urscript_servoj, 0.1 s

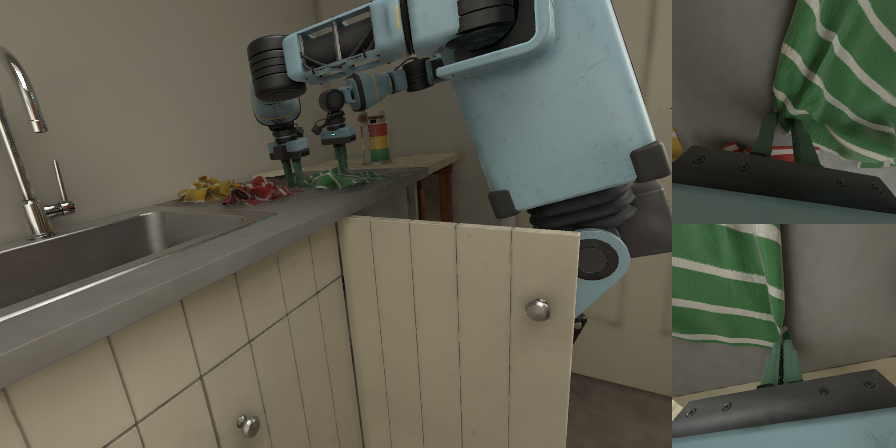R joints 108 25 -99 77 88 -86 -36, 563 -171 941, -1 -11 -99, 100 -3 0, 3. L joints 104 16 -96 68 91 -78 -39, 576 71 925, 0 -9 -100, -100 2 0, 23. Torso joints 467. Base. Camera -90 838 1064, 56 -79 -26, -83 -55 -12
servoj([1.8798, 0.4450, -1.7305, 1.3514, 1.5323, -1.4977, -0.6293]) # right
rq_move(249) # right
servoj([1.8098, 0.2769, -1.6672, 1.1935, 1.5943, -1.3534, -0.6752]) # left
rq_move(201) # left
set_torso([0.467])
set_base([0.000, 0.000, 0.0000])

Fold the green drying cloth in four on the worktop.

servoj([1.8792, 0.4437, -1.7307, 1.3501, 1.5321, -1.4974, -0.6292]) # right
rq_move(255) # right
servoj([1.8070, 0.2653, -1.6653, 1.1675, 1.5947, -1.3548, -0.6898]) # left
rq_move(194) # left
